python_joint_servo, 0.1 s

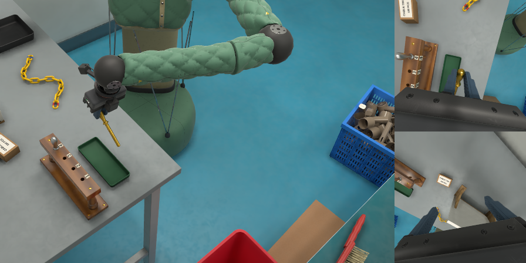R joints 119 68 -102 96 -78 103 -152, 734 -540 322, 0 0 -100, 0 -100 0, 110. L joints 95 19 -88 92 107 -84 -68, 748 -135 174, -16 -21 -97, -63 77 -6, 18. Torso joints 559. Camera 1606 14 1166, -62 11 -77, 4 99 10
right.servo_j([2.073, 1.192, -1.779, 1.678, -1.364, 1.803, -2.650])
right.gripper.move(0.110)
left.servo_j([1.655, 0.324, -1.543, 1.602, 1.862, -1.464, -1.187])
left.gripper.move(0.018)
torso.move(0.559)

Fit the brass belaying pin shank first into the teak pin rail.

left.servo_j([1.625, 0.321, -1.488, 1.529, 1.945, -1.473, -1.221])
left.gripper.move(0.000)
